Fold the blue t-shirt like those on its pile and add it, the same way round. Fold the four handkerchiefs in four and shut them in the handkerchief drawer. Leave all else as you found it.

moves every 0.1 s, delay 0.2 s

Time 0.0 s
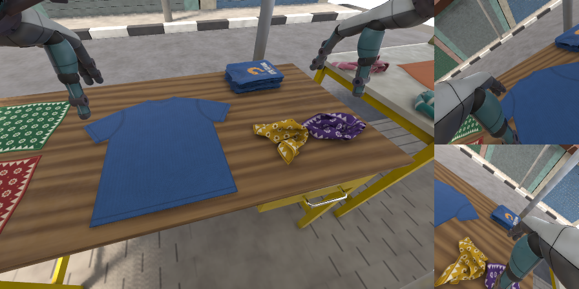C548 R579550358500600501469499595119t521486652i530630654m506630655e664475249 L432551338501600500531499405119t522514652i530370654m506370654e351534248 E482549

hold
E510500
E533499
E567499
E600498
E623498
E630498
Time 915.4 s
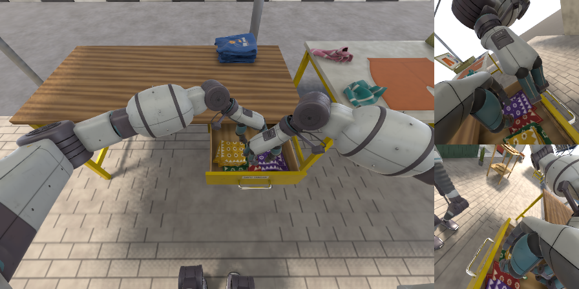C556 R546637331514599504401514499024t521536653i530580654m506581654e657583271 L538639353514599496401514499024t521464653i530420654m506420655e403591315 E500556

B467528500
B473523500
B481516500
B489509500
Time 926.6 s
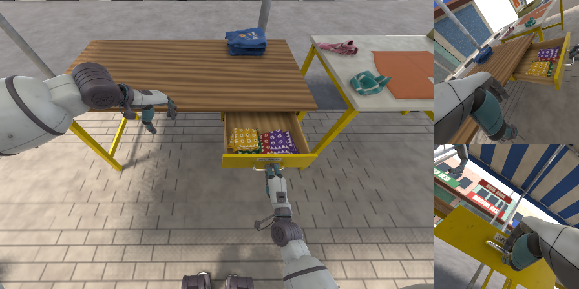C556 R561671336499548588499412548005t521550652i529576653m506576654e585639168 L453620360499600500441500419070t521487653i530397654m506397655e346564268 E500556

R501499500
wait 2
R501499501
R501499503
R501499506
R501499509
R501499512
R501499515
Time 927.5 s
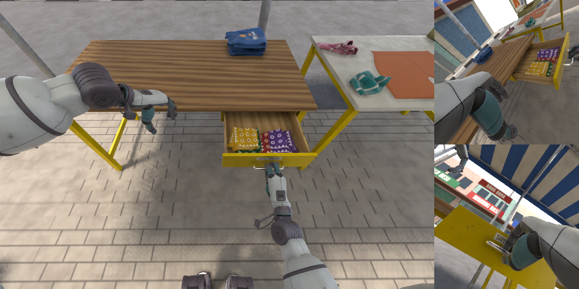C556 R561671337499548588499412548005t521550653i529575653m506576654e585639169 L453620360499600500441500419070t521487653i530397654m506397655e346564269 E500556

R501499518
R501499521
R501499523
R501499524
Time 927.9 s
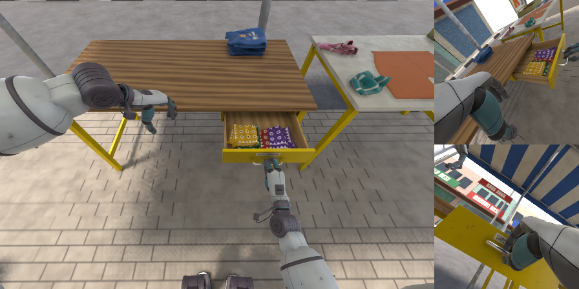C556 R561671343499548588499412548005t522550653i529575653m506576654e584642173 L453620360499600500441500419070t521487653i530397654m506397655e346564269 E500556

R501499525
R501499525
R501499525
R501499525
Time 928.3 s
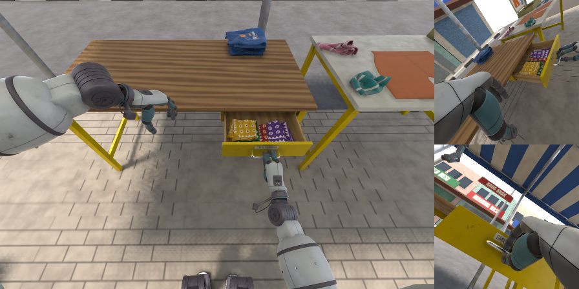C556 R561671353499548588499412548005t522550653i529575653m506576654e582645182 L453620360499600500441500419070t521487653i530397654m506397655e346564269 E500556

R501499525
R501499525
R501499525
R501499525
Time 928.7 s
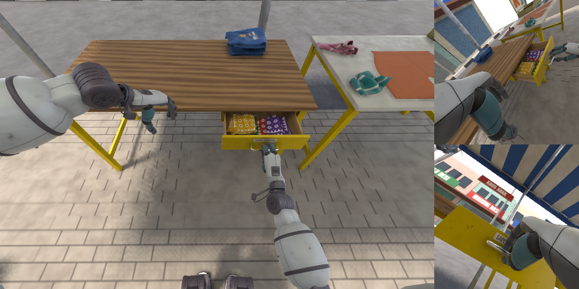C556 R561671363499547588499412547005t522550653i529575653m506576654e581648191 L453620360499600500441500419070t521487653i530397654m506397655e346564269 E500556

R501499525
R501499525
R501499525
R501499525
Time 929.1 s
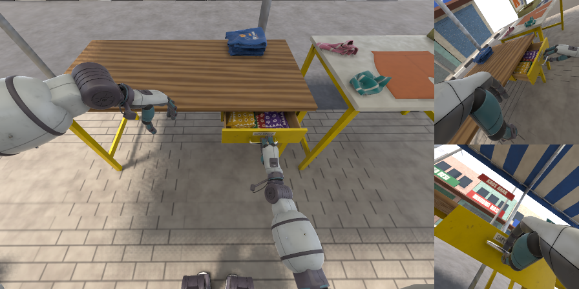C556 R561671373499547588499412547005t522550653i529575653m506576654e579651200 L453620360499600500441500419070t521487653i530397654m506397655e346564269 E500556

R501499525
R501499524
R501499522
R501499520
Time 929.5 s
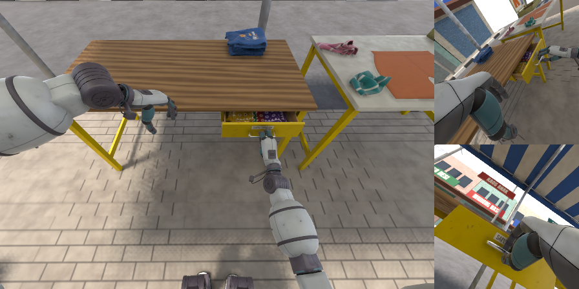C556 R561671383499547588499412547005t522550653i529575653m506576654e578652210 L453620360499600500441500419070t521487653i530397654m506397655e346564269 E500556

R501499519
R501499517
R501499515
R501499513
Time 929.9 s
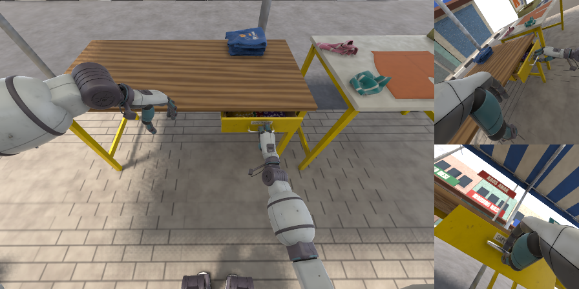C556 R561671391499548588499412548005t522550653i529575653m506576654e578653218 L453620360499600500441500419070t521487653i530397654m506397655e346564269 E500556

R501499511
R501499509
R501499507
hold
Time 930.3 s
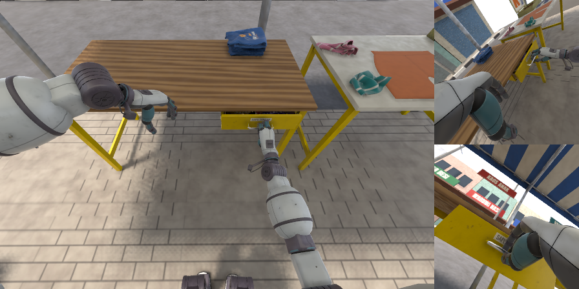C556 R561670396499548588499412548005t522550653i529575653m506576654e577653223 L453620360499600500441500419070t521487653i530397654m506397655e346564268 E500556

hold
hold
R501499502
R501499503
R501499505
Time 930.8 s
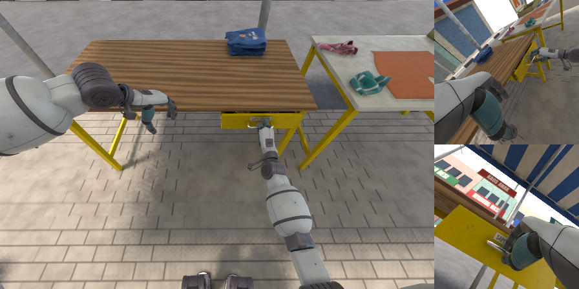C556 R561670397499548588499412548005t522550653i529575653m506576654e577653225 L453620360500600500441500419070t521487653i530397654m506397655e346564268 E500556

R501499506
R501499506
R501499506
R501499505
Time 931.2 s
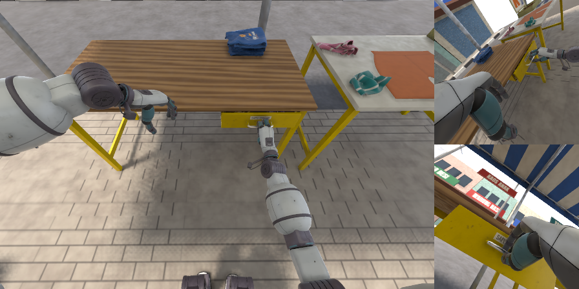C556 R561670399499548588499412548005t522550653i529575653m506576654e577653226 L453620360499600500441500419070t521487653i530397654m506397655e346564268 E500556

R501499505
R501499505
R501499506
R501499506
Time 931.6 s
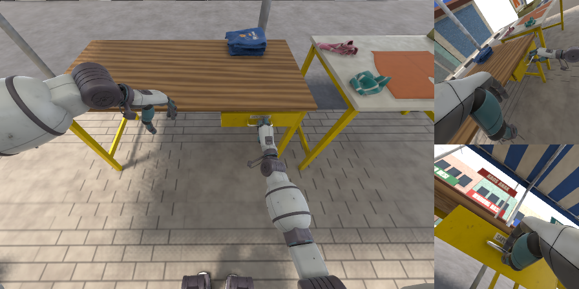C556 R561670400499548588499412548005t522550653i529575653m506576654e577653228 L453620360499600500441500419070t521487653i530397654m506397655e346564269 E500556

R501499505
R501499504
R501499504
R501499504
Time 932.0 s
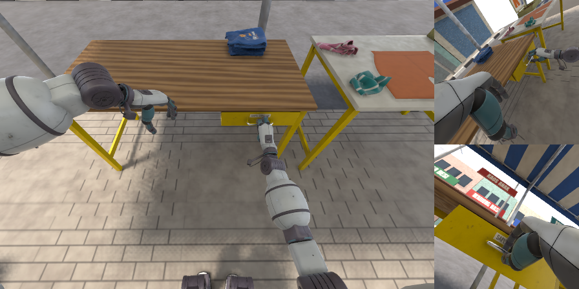C556 R561670402499548588499412548005t522550653i529575653m506576654e577653230 L453620360499600500441500419070t521487653i530397654m506397655e346564268 E500556

R501499504
R501499505
R501499505
R501499505
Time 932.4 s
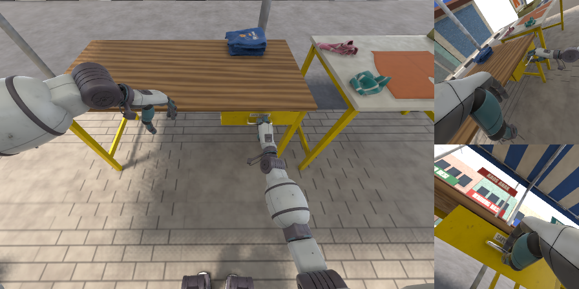C556 R561670404499548588499412548005t522550653i529575653m506576654e577652231 L453620360499600500441500419070t521487653i530397654m506397655e346564268 E500556

R501499504
R501499504
R501499504
R501499504
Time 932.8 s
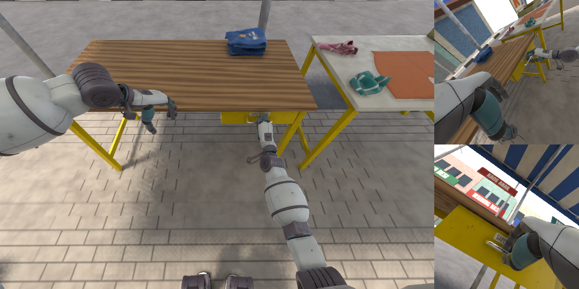C556 R561670405499548588499412548005t522550653i529575653m506576654e577652233 L453620360499600500441500419070t521487653i530397654m506397655e346564268 E500556

R501499504
R501499506
R501499507
R501499507
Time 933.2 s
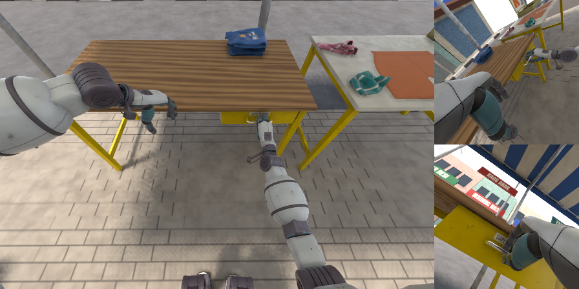C556 R560670406499548588499412548005t522550653i529575653m506575653e577652234 L453620360499600500441500419070t521487653i530397654m506397655e346564269 E500556

R501497505t503524490m500495499
R500495503
R500498499t502522490i500494498
Ri500493498m500498499
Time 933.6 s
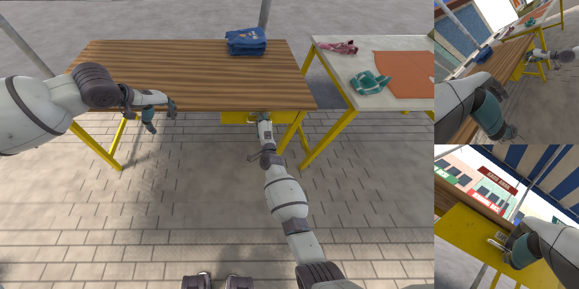C556 R561671408499548588499412548000t522553652i529569651m506570652e577652236 L453620359499600500441500419070t521487653i530397654m506397655e346564268 E500556

Rt502521491
Rm501497499
Ri500492497
hold
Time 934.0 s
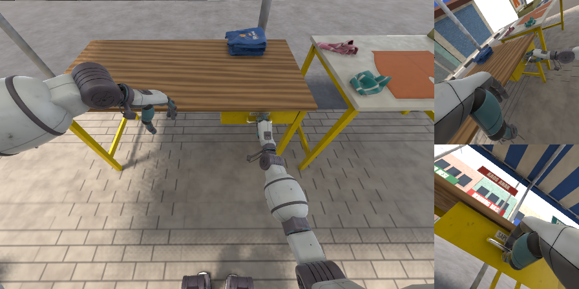C556 R561672408499547588499412547000t522554651i529569652m506568652e577652236 L453620359499600500441500419070t521487653i530397654m506397655e346564268 E500556

R500499499t502521491m500498499
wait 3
Rm500498499
R500499499
hold
Rt502518492
Ri501493497
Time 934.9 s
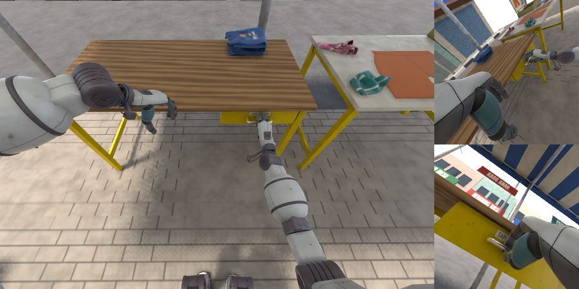C556 R561672409499547588500412547000t522556651i529569652m506568652e577652237 L453620359499600500441500419070t521487653i530397654m506397655e346564268 E500556

Rt501511495i501496498
R500497499t500501499i500501500m500499500
R500495498t499497500i500503501m500501500
R500496498t499497499
Rt500500499m500502500
R500500499500500500500i500502500
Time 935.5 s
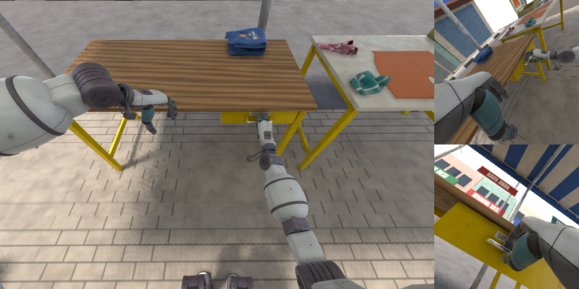C556 R561671408499547588500412547000t521551652i530571652m506568652e577652237 L453620359499600500441500419070t521487653i530397654m506397655e346564268 E500556

Rt500500499i499503500m500504500
Rt500490501i499510501m500511501
Rt500482502i500514502m500515502
Rt500482502m500510502
Rt500491501i501506501m500503501
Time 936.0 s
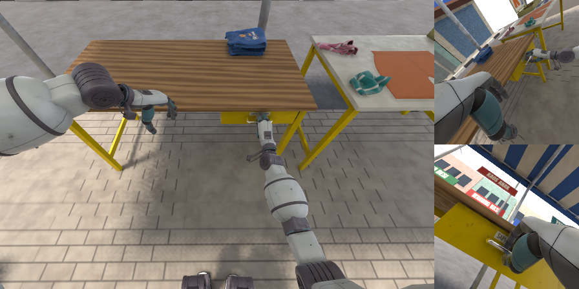C556 R561671408499547588500412547007t521548651i529576653m506574652e577652237 L453620360499600500441500419070t521487653i530397654m506397655e346564268 E500556

Rt500498500i500500501
Ri500498500
hold
Ri500498499m500501500
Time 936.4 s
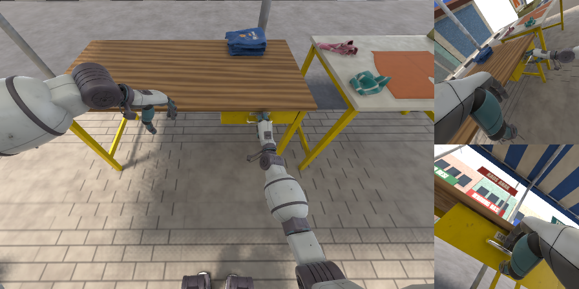C556 R561671408499547588500412547033t521532653i530587655m506583654e577652237 L453620360499600500441500419070t521487653i530397654m506397655e346564268 E500556

Ri500498500
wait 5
R499500500
hold
hold
hold
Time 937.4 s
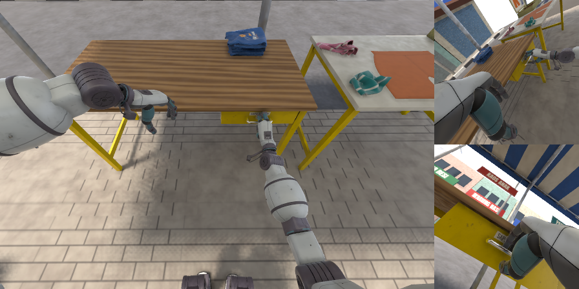C556 R561671408499547588500412547030t521533653i530583655m506584654e577652237 L453620360499600500441500419070t521487653i530397654m506397655e346564269 E500556

R501499497t500499500i500501500m500501500
R501498494501500500500t500497500i500503500m500502500
R501496489m500503500
R501494485
R501492477t500496500i500504500m500504500
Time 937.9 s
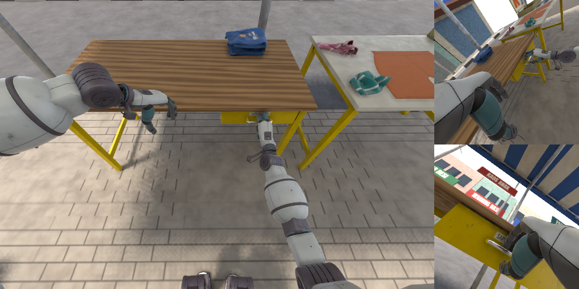C556 R561671407499547588500412547032t521532653i530584655m506584654e577652235 L453620360500600500441500419070t521487653i530397654m506397655e346564268 E500556

R500490471t500498500i500502500m500502500
R502488466t500495500i500505500m500504500
R504487465t500493500i500507500m500507500
R504488464t500490500i500510500m500510500
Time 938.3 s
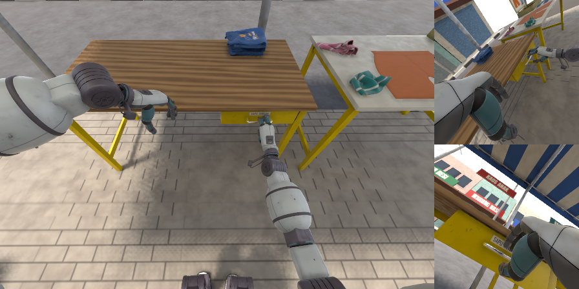C556 R561668398499547588500412547040t521528653i530588655m506588654e577653225 L453620360500600500441500419070t521487653i530397654m506397655e346564268 E500556

R504487464500500500500t500499500i500501500m500501500
R506485464497500500500t501499500i500501500m500501500
R508482465494500500500t501497500i500502500m500502500
R508481466492500500500t500492500i500508500m500508500
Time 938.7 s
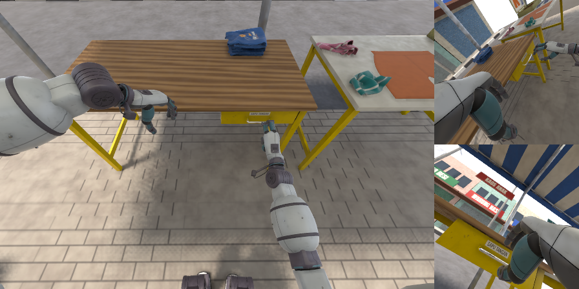C556 R562663383499547588499412547056t521520653i530596655m506596654e576653210 L453620360500600500441500419070t521487653i530397654m506397655e346564268 E500556

R508482468492500500500t500489500i500510500m500510500
R505489480t500489500i500511500m500511500
R502496493t500488500i500511500m500511500
Rt500489500i500511500m500511500
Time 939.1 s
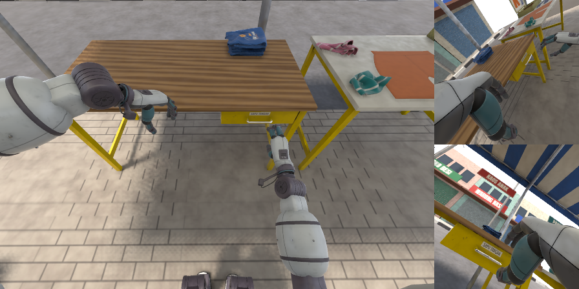C556 R566655368499556583499417556066t521515653i530602655m506602654e568651195 L453620360500600500441500419070t521487653i530397654m506397655e346564269 E500556

hold
hold
hold
hold
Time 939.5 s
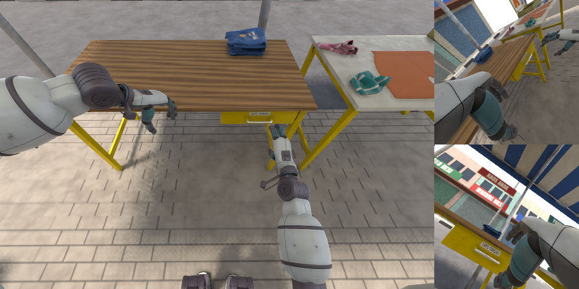C556 R566654366499557582499418557093t521502653i530615655m506615654e567651193 L453620359499600500441500419070t521487653i530397654m506397655e346564268 E500556

hold
hold
hold
hold
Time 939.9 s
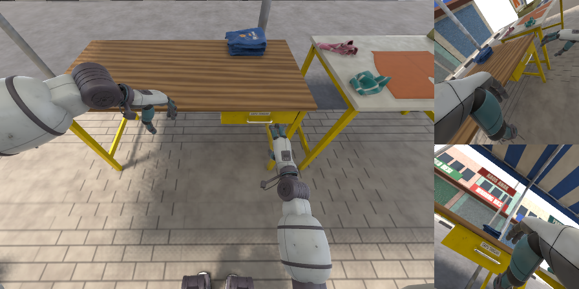C556 R566654367499557582499418557095t521500653i530616655m506616654e567651193 L453620360499600500441500419070t521487653i530397654m506397655e346564269 E500556

hold
hold
hold
hold
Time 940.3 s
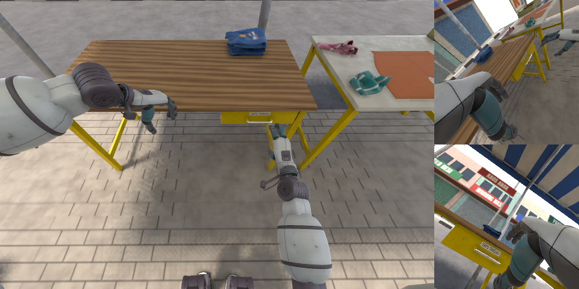C556 R566654367499557582499418557095t521500653i530616655m506616654e567651193 L453620360499600500441500419070t521487653i530397654m506397655e346564269 E500556

hold
hold
hold
hold
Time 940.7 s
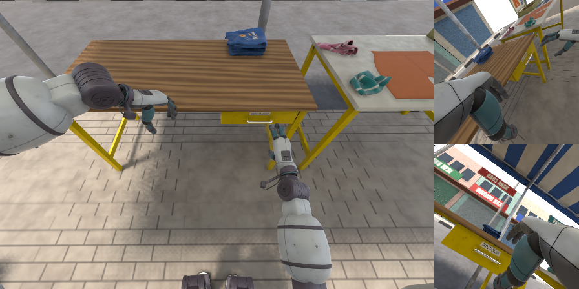C556 R566654367499557582499418557095t521500653i530616655m506616654e567651193 L453620360499600500441500419070t521487653i530397654m506397655e346564269 E500556

done
